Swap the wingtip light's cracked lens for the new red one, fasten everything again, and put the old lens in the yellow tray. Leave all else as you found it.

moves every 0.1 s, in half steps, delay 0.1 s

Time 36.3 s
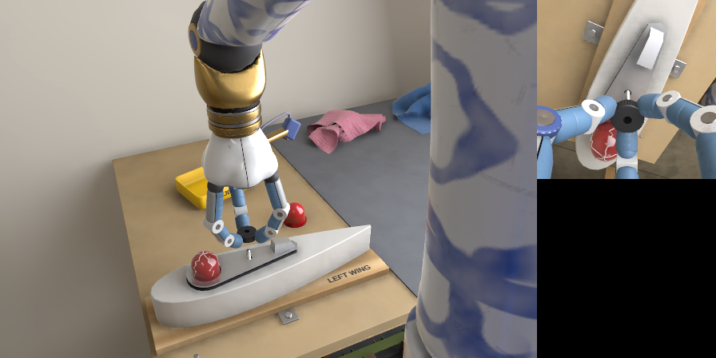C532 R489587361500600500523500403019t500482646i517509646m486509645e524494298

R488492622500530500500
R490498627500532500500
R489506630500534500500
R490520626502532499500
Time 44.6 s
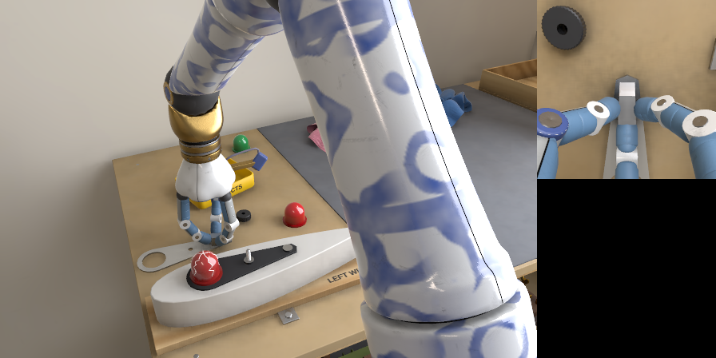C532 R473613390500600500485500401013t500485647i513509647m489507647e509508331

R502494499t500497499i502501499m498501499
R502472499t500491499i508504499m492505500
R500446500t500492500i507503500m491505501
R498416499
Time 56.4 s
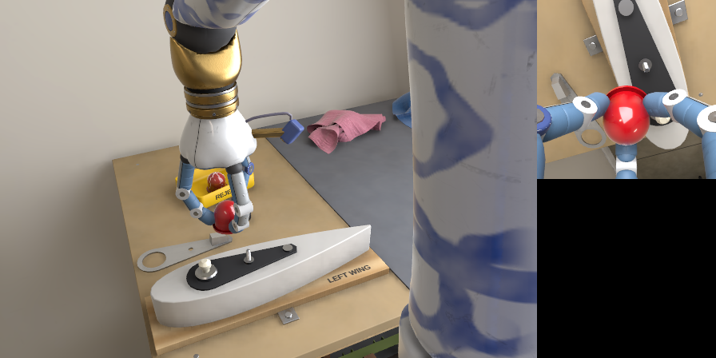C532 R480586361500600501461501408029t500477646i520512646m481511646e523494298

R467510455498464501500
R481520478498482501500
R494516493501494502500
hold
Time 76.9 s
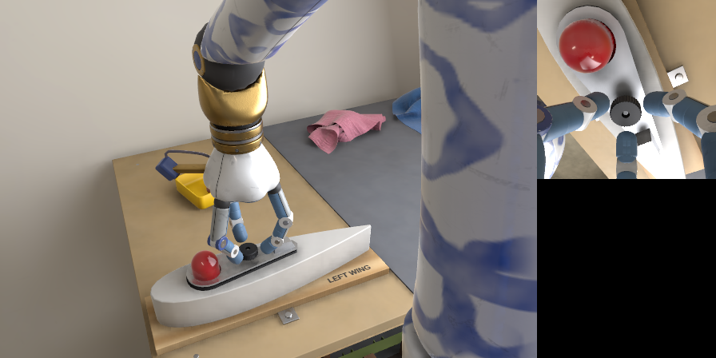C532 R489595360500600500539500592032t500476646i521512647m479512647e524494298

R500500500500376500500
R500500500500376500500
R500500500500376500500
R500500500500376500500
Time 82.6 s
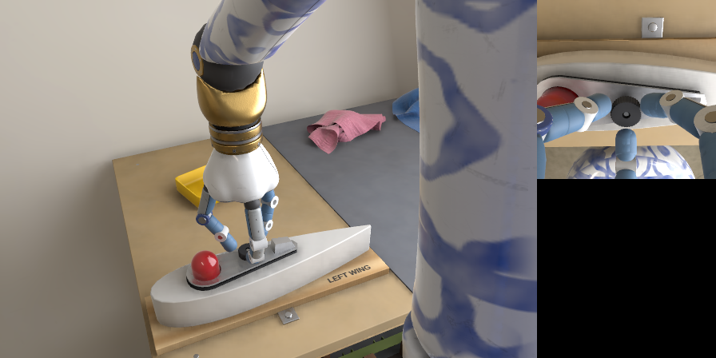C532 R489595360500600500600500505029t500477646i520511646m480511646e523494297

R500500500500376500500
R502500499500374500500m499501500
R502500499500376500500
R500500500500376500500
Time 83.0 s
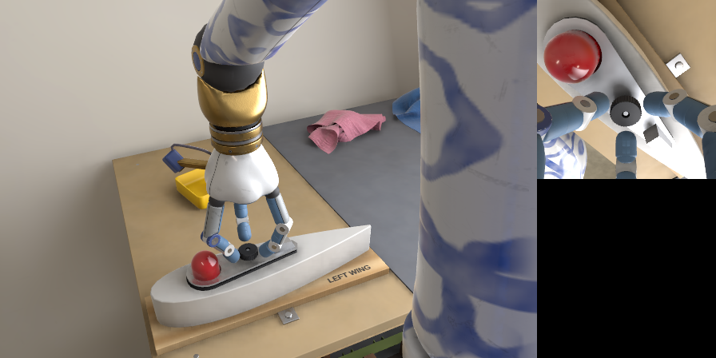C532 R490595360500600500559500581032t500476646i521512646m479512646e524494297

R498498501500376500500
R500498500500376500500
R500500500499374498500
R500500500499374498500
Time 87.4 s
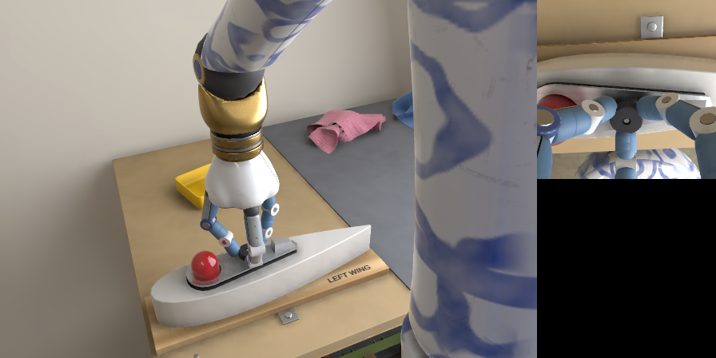C532 R489597360500600500591500459019t500483646i515509646m484509646e523494299

R500500500500584500500
R500500500500548500500
R500500500500518500500
Rt500510495i486495493m512491493
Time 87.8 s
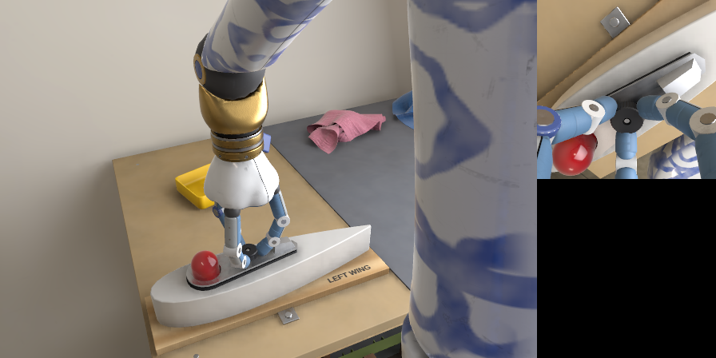C532 R489597360500600500568500426019t500483646i515509646m484509646e523494299

Rt500508496i489496495m510493495
R500498500t500506497i491497496m507495496
R500496500t500502499i497499499m503498499
R500494500500498500500t500499500i501500500m500501500
R500490500500488500500m499500500
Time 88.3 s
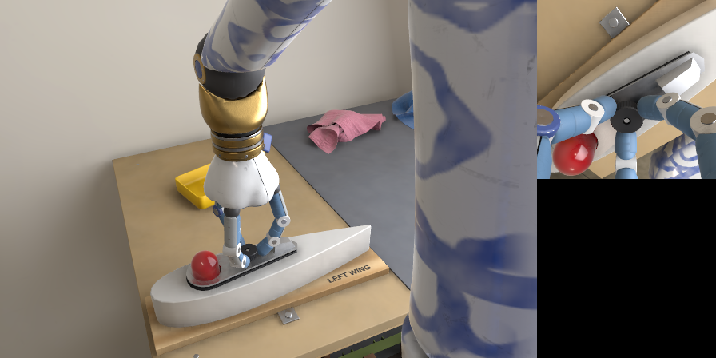C532 R489597360500600500568500427022t500482646i516510646m483510646e523494298

R500486500500470500500t500499500i501501500m499500500
R502490499502436499500t500498500i501501500m498501500
R502496499500402500500t500497500i502501500
R500498500500384500500t500496500i503501500
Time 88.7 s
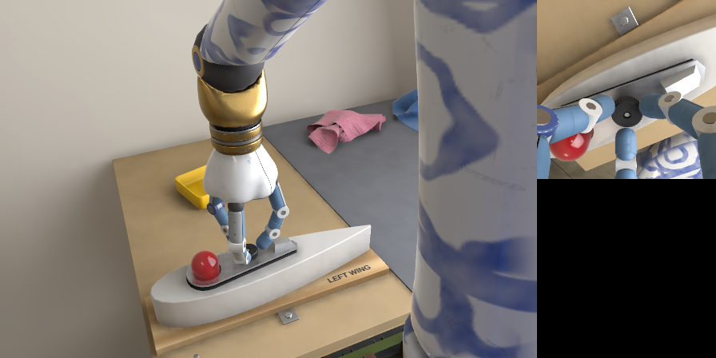C532 R489595360500600500588500453025t500480646i518511646m481510646e523494297

R498498501500378500500m498501500
R499500498500378500500i502501500
R500500500500376500500m499501500
R500500500500376500500t500499500
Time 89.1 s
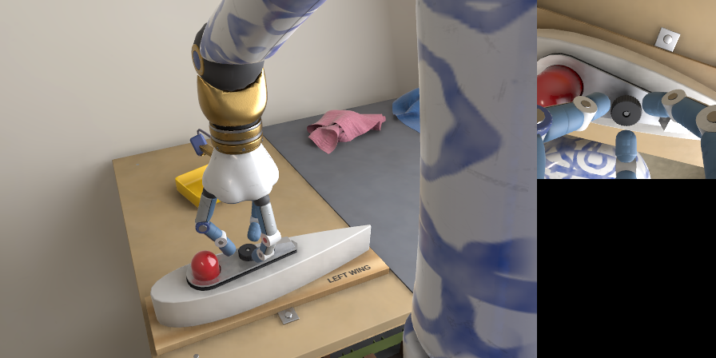C532 R489595360500600500593500537031t500476646i520512646m479511646e523494297

R500500500500376500500
R502500499500378500500
R500500500500378500500
R500500500500376500500
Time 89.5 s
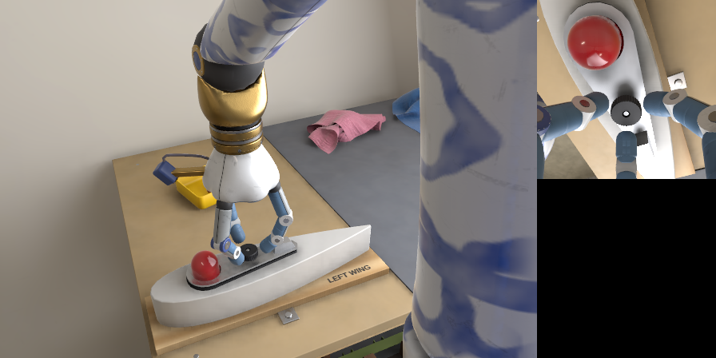C532 R489595360500600500529500596032t500476646i521512646m479512646e524494297

R500500500500376500500
R500498500500376500500
R500498500500376500500
R500500500502374499500
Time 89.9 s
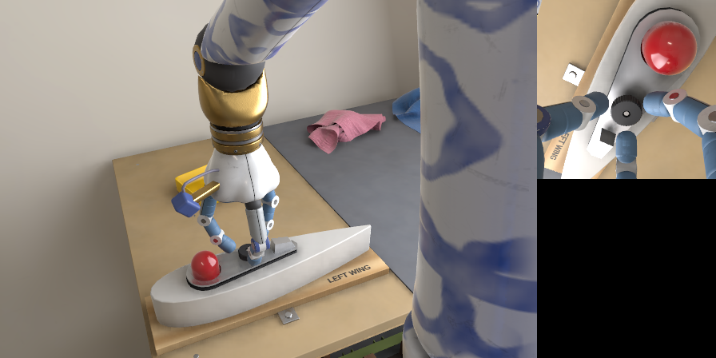C532 R489595360500600500444500583032t500475646i521512646m479512646e524494297

R500500500502376499500
R500500500499376498500
R500500500499376498500
R500500500500376500500
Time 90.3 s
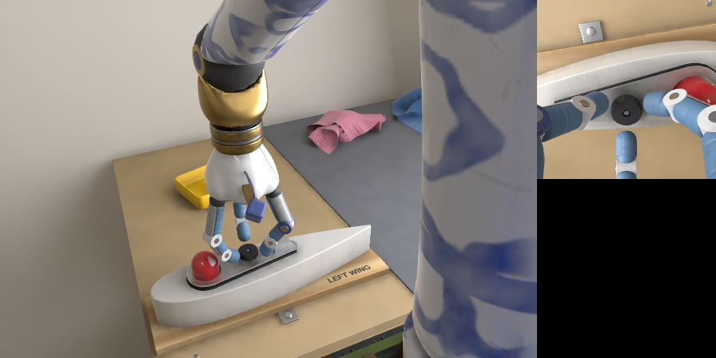C532 R489595360500600500400500508032t500475646i521512646m479512646e524494298

R500498500500378500500
R500500500500376500500
R500500500500378500500
R500502500500388500500
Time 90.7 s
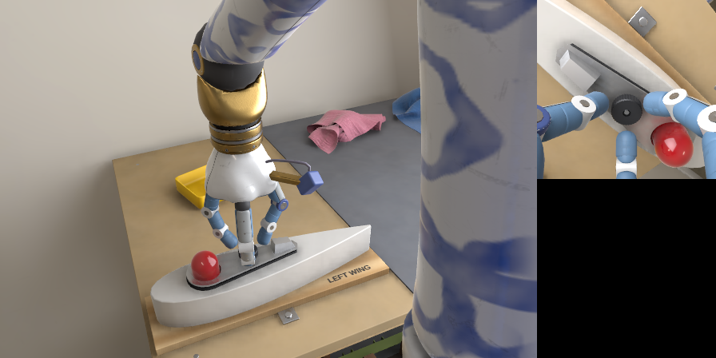C532 R489595360500600500431500427032t500475646i521512646m479512646e524494298

R500506500502404499500t500502500i498499500m502499500
R500510500502430499500t500504500i496498500m504498500
R502510499500458500500
R502506501500480500500t500504500i496498500m504498500
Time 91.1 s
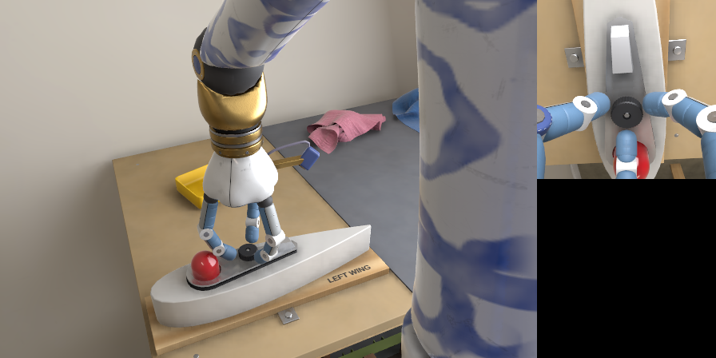C532 R489596360500600500486500401027t500478646i519511646m481511646e523494298

R501502502500498500500t500504500i496498500m504498500
R500500500500526500500t500504500i498499500m499500500
R500500500500556500500t500501500i497498499m503498499
R500500500500588500500t500506497i490494495m510494495
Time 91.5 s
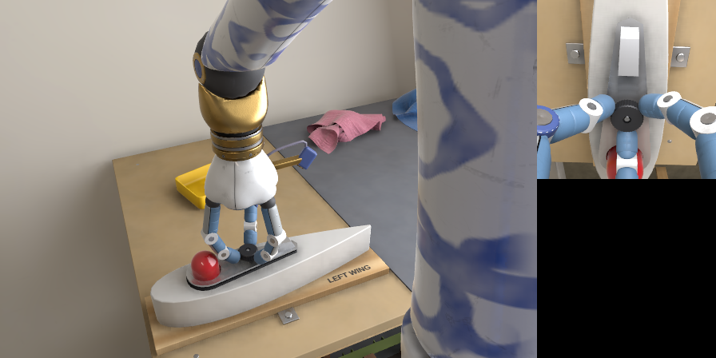C532 R489597360500600500478500402023t500481647i517510647m483511647e523494298

R500500500500612500500t500510494i484492491m516490491
R500500500500622500500t500513493i481491489m518488489
R500500500500624500500t500512494i481492490m516488490
R500498500500624500500i482493491
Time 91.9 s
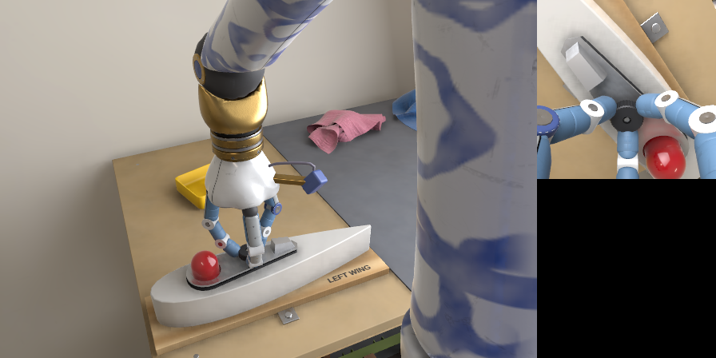C532 R489597360500600500415500447020t500482645i516508646m485510646e523494298

R500498500500624500500
R501498502501624502500
R501498502501624502500
R500498500500626500500i481494490
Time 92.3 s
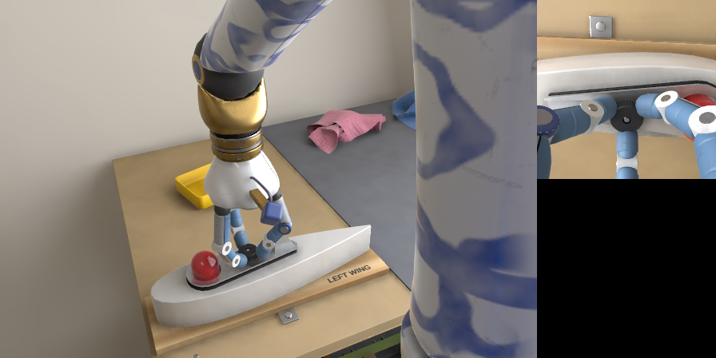C532 R489597360500600500406500533020t500482645i516508646m485510646e523494298

R500500500500624500500
R501498502500624500500
R501498502501624502500
R501500502501624502500
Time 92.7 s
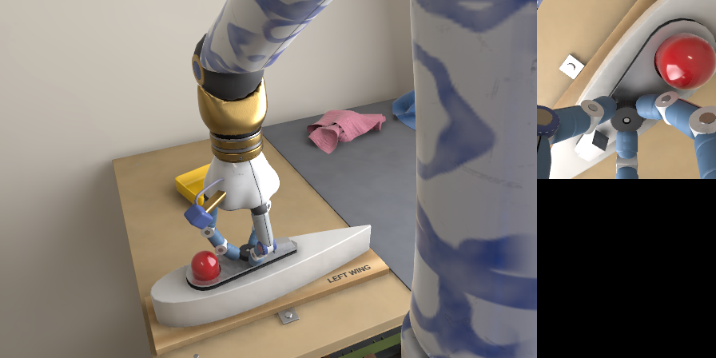C532 R489597360500600500466500594019t500482645i516508646m485509646e523494298

R500498500500624500500
R500498500500624500500
R500500500500624500500
R502498499501624502500
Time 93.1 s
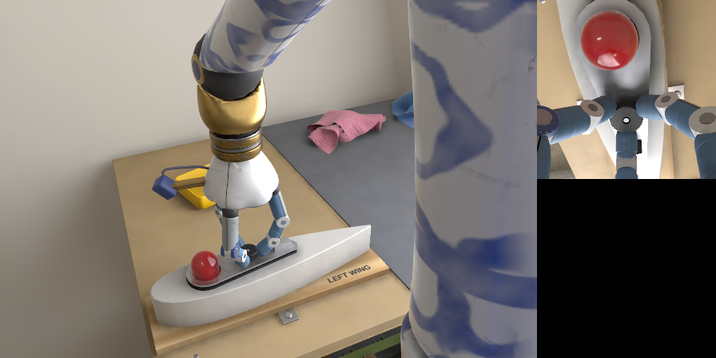C532 R489597360500600500552500585019t500482645i516508646m484509646e523494298

R500498500500626500500
R500498500500626500500
R500500500500624500500
R502498499501624502500
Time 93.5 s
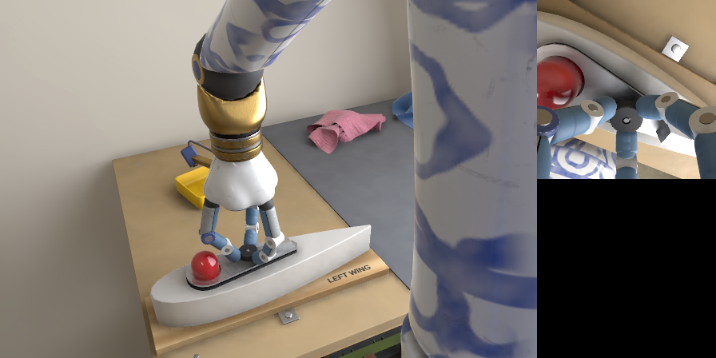C532 R489597360500600500599500512019t500482645i516508646m484509646e523494298

R500498500500622500500
R500500500500606500500i482495491m516489491
R500500500500584500500
R500498500500548500500
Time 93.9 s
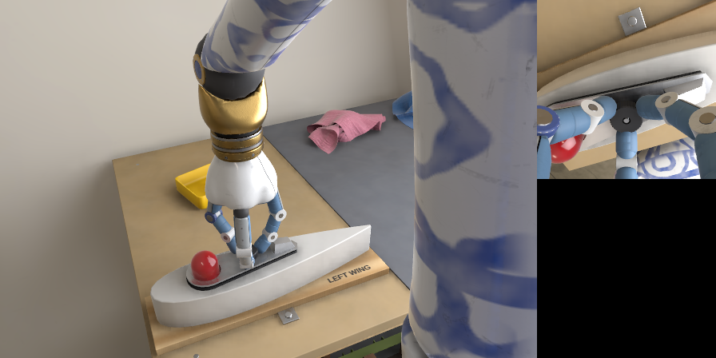C532 R489597360500600500578500437020t500482645i515509646m484509646e523494298

hold
hold
hold
R500496500t500506498i491497496m509494496
R500492500t500501500i500499500m501500500
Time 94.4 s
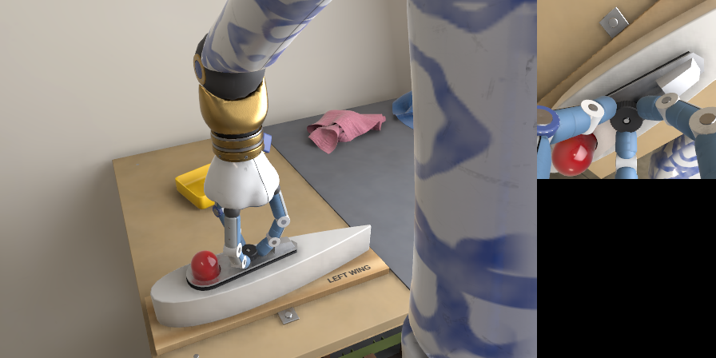C532 R489597360500600500568500427020t500482645i515509646m484509646e523494298

R500490500500488500500t500499500i501500500m499500500
R500488500500472500500t500499499i501501499m499501499
R500490500500436500500t500498499i501501499m499501499
R499494498500404500500t500497500i502501500m498501500
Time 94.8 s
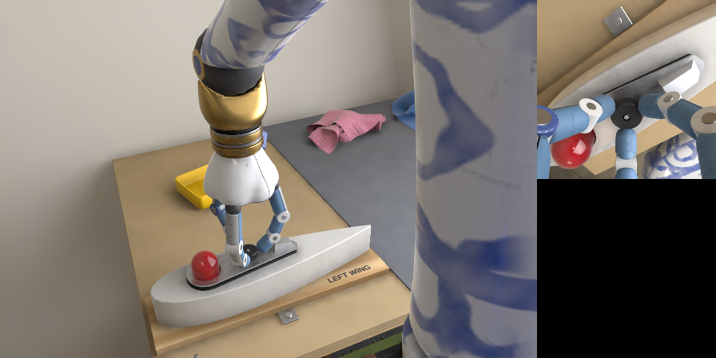C532 R489595360500600500578500437023t500481645i517510646m482510646e523494298

R499498498500386500500i503502500m497502500
R502500499500380500500t500497501i503502501
R502500499500378500500
R500500500500378500500
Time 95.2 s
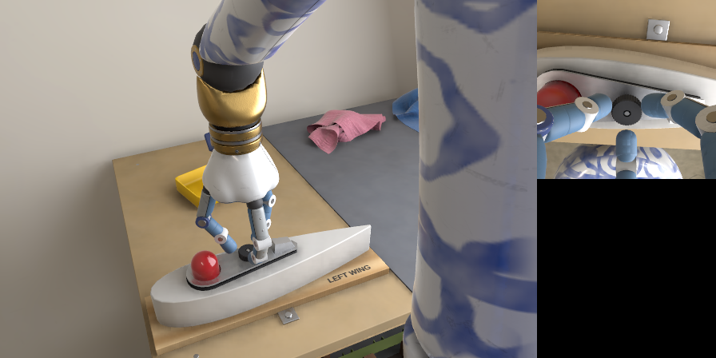C532 R489595360500600500599500514030t500477646i520512646m480512646e523494297

R500500500500378500500t500499500i501500500
R500500500500380500500i501500500
R500500500500378500500
R500498500500378500500
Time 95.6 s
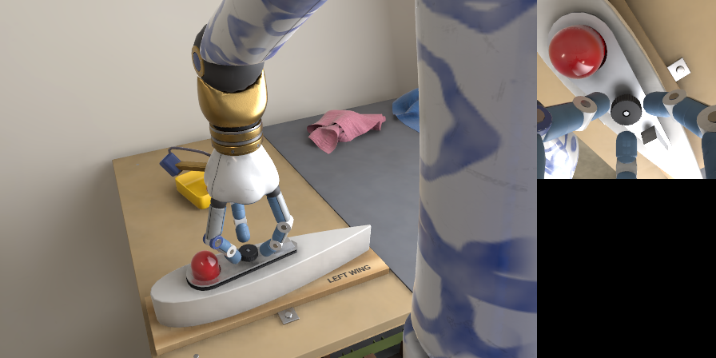C532 R489595360500600500552500585032t500476646i521512646m479512646e523494297

R500498500500380500500
R500500500500380500500
R500500500500378500500
R500500500500378500500
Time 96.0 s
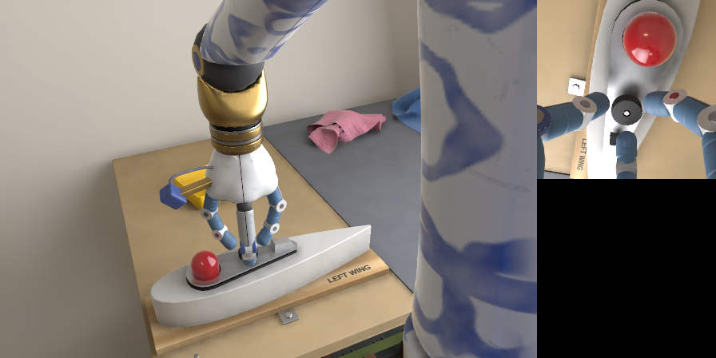C532 R489595360500600500468500595032t500476646i521512647m479512646e524494297

R500500500500378500500
R500500500499380498500
R501500502499378498500
R500500500500380500500
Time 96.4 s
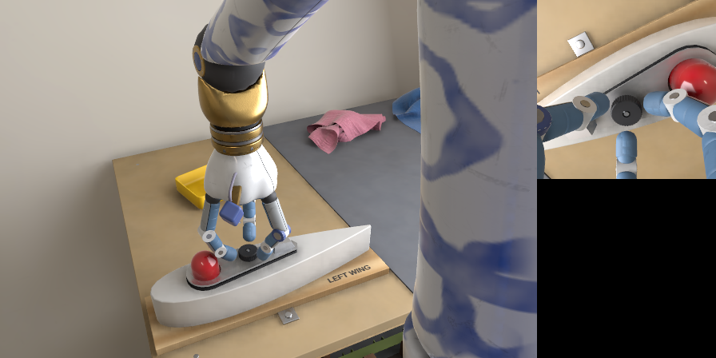C532 R489595360500600500407500536032t500476646i521512647m479512646e523494298

R500500500500380500500
R500498500500378500500
R500498500500378500500
R500500500500378500500
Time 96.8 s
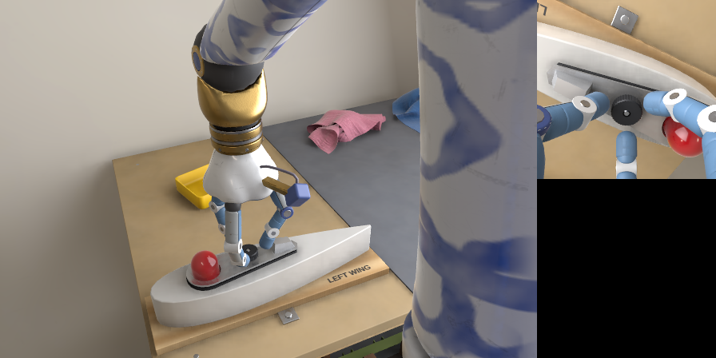C532 R489595360500600500412500452032t500476646i521512647m479512646e524494298

R500500500500378500500
R500500500500380500500
R500502500500392500500
R500506500502406499500t500502500i498499500m502499500
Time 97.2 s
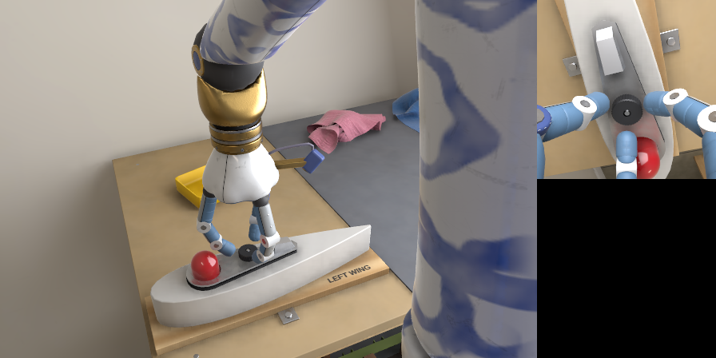C532 R489595360500600500480500402032t500476646i521512647m479512646e523494298

R500510500502432499500t500504500i496498500m504498500
R502510499500458500500
R500506500500480500500t500504500i496498500m504498500
R500502500t500504500i496498500m504498500
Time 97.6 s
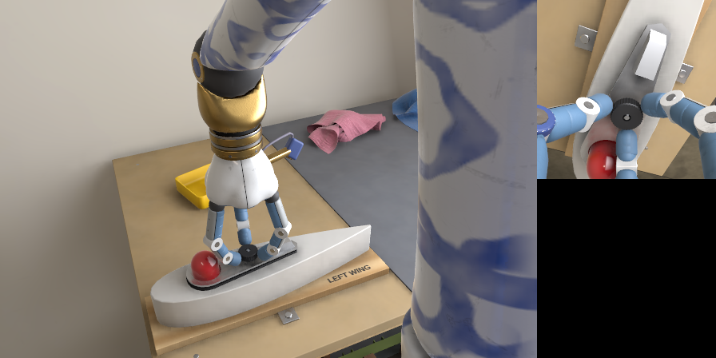C532 R489597360500600500524500403025t500480646i518510647m482510646e523494298

Rt500504500i498499500m499500500
Rt500503498i494497497m505497497
Rt500510495i486492492m514492492
Rt500515492i479488487m521488488
R500498500500504500500i480488488
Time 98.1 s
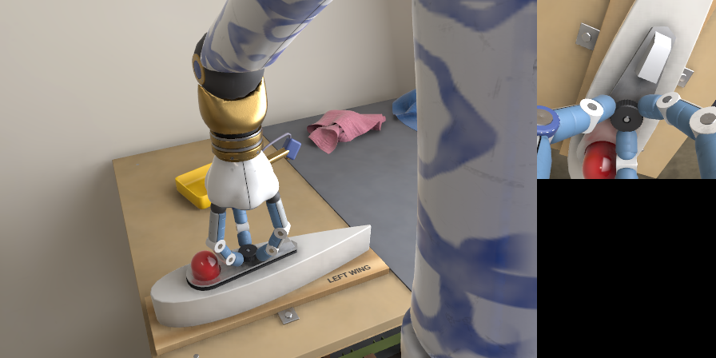C532 R489597360500600500524500403020t500482646i516509646m484509646e523494298

R500498500500524500500
R500498500500548500500t500515492
R500498500500576500500t500516492i479489487m519488488
R501498502500598500500m519488488
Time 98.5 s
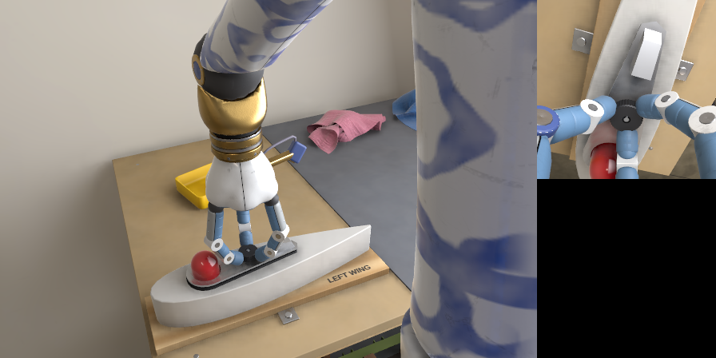C532 R489597360500600500501500400019t500482646i516508646m485509645e523494298

R500498500501610502500t500517491i477489486m520487487
R500498500501612502500
R500498500500612500500
R500498500498612501500
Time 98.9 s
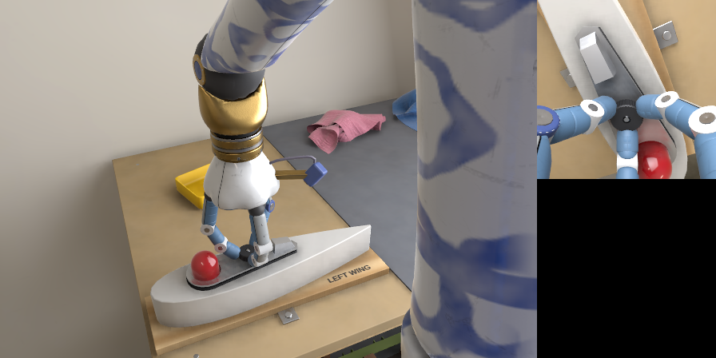C532 R489597360500600500430500428019t500482645i516508646m485509645e523494298

R500498500500614500500
R500498500500612500500
R500498500500612500500
R500498500500612500500
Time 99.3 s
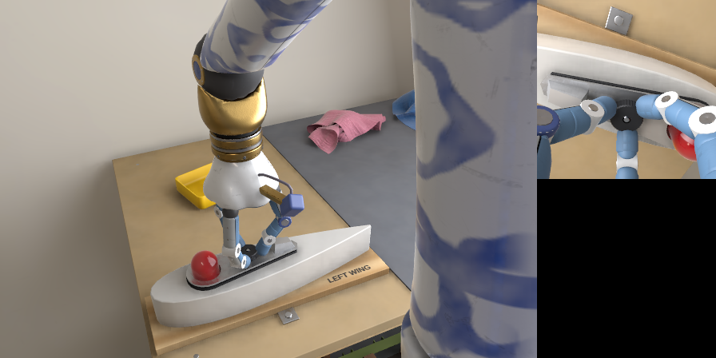C532 R489597360500600500400500501019t500482645i516508646m485509645e523494298

R500498500500612500500
R500498500501612502500
R500498500501612502500
R500498500500614500500
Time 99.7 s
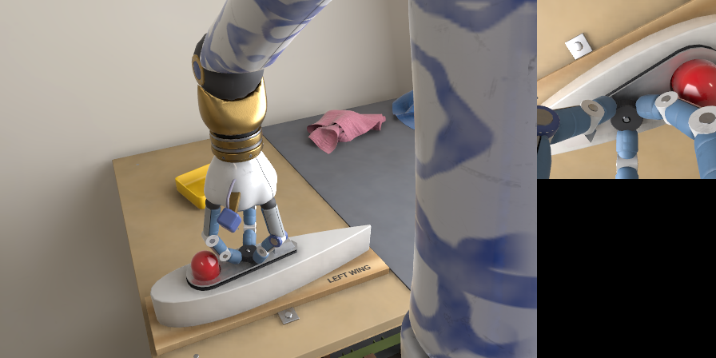C532 R489597360500600500432500573019t500482645i516508646m485509645e523494298

R500498500500612500500
R500498500500608500500i477489486m520486487
R500498500500594500500
R500498500500576500500
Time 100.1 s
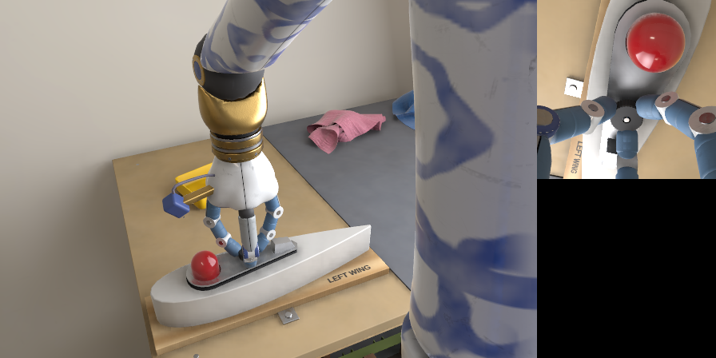C532 R489597360500600500503500600019t500482645i516508646m485509645e523494299

R500498500501568502500
R500498500501566502500
R500498500500566500500
R500498500500564500500
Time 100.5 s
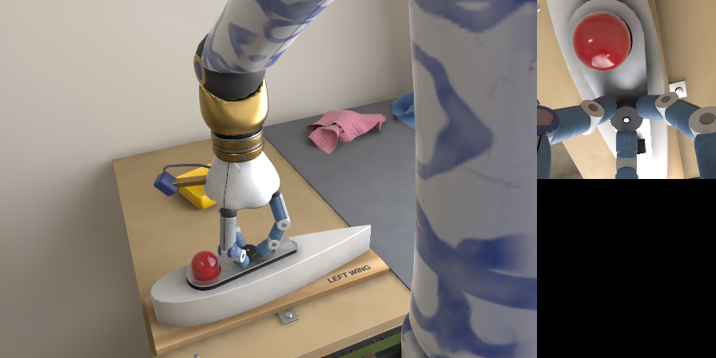C532 R489597360500600500551500586019t500482645i516508646m485509645e523494298

R500498500500564500500
R500498500500564500500
R500498500500564500500
R500498500500566500500
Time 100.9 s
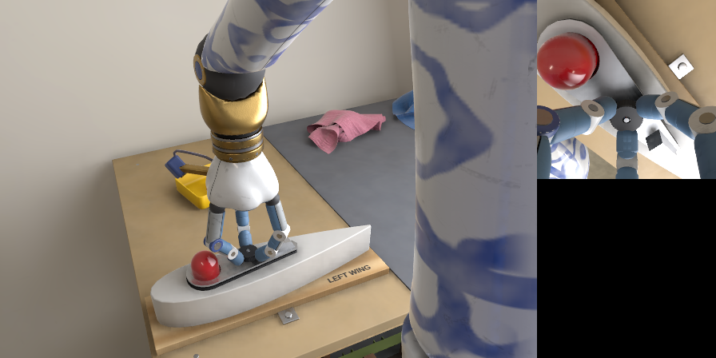C532 R489597360500600500584500555019t500482645i516508646m485509645e523494298

R500498500500566500500i476490486m519485487
R501498502500564500500
R501498502500564500500
R500498500500564500500i475492486m518483487
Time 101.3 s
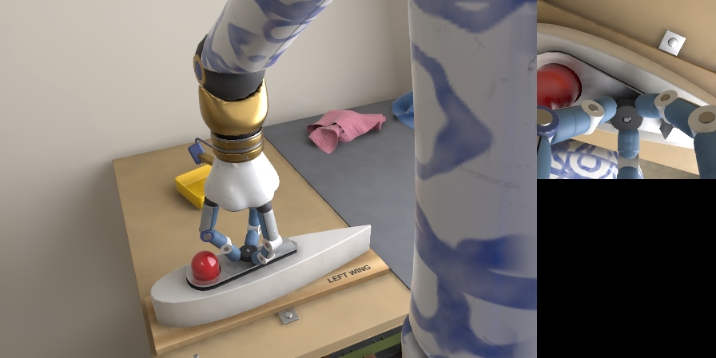C532 R489597360500600500599500511019t500482645i516507646m486510645e523494298

R500498500500550500500
R500500500500476500500i474494486m516481487
hold
hold
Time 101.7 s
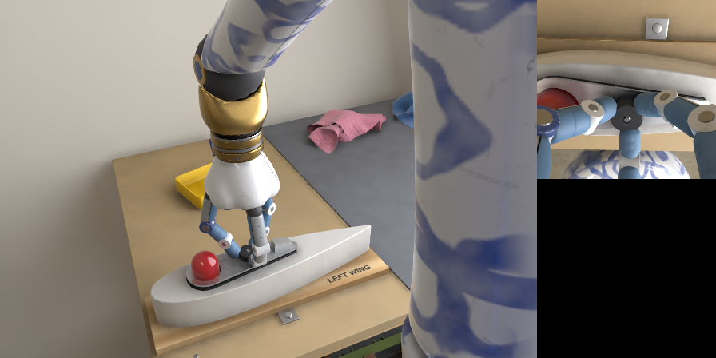C532 R489597360500600500600500503019t500482645i516508646m485509645e523494298

hold
hold
R500496500t500509496i487496494m510491494
R500492500t500501500i499500500m501500500
R500486500t500499500i501500500m499500500
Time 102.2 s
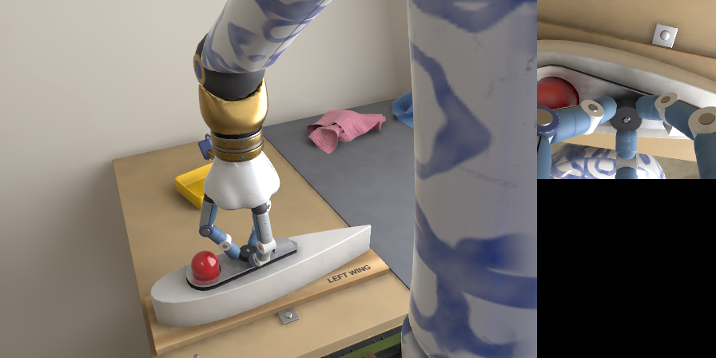C532 R489597360500600500600500504020t500482646i516509646m484510646e523494298

R502478499t500498500i501501500m499500500
R501464498t500498499i501501499m499500499
R503452495t500499500
R510430483t500493500i507504500m494504500
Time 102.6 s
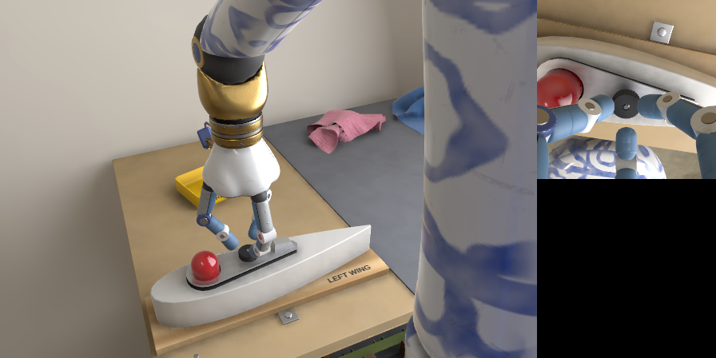C532 R490590360500600500600500504024t500480646i517510646m483510646e525493295

R519414465t500487501i511507501m489506501
R528416444t500482501i515509501m485509501
R534430434t500483501i515509501m485509501
R530452444i511506500m489506500
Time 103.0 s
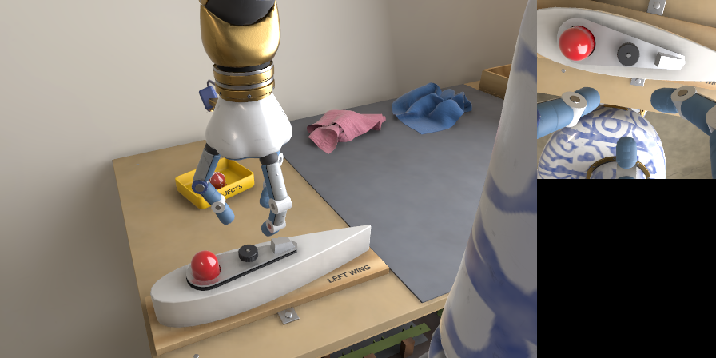C532 R495574350499600501600501504057t500462647i531518647m469518647e534493280

R520470461
R509488481
R505496495
hold
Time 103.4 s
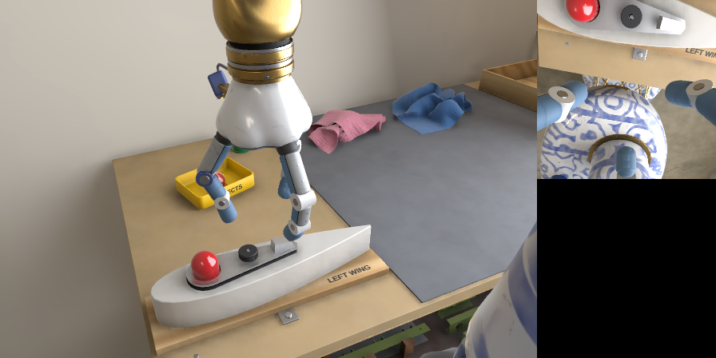C532 R498570344500600500600500504069t500457647i537521647m463521646e537494275

hold
hold
hold
hold
